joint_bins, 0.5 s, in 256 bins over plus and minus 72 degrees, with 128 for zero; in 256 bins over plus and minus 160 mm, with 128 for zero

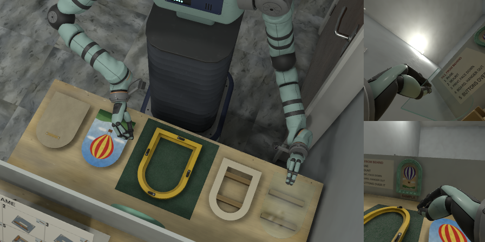R joints 31 45 -54 116 147 55 -77, 497 -82 114, 45 62 -64, 89 -27 36, 0, tips 12 37 103, 19 43 105, 3 41 105. L joints 5 16 24 69 -34 61 21, 489 447 87, 99 -4 -13, -13 1 -99, 0, tips 13 -36 103, 18 -45 106, 5 -46 105. Torso joints 282. Base. Camera 992 182 1577, -37 -8 -92, -28 96 3

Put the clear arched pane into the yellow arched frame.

128 128 128 128 128 128 128 0 128 128 128 128 128 128 128 128 128 118 106 120 159 125 112 125 0 128 128 128 128 128 128 128 129 127 128 128 128 128
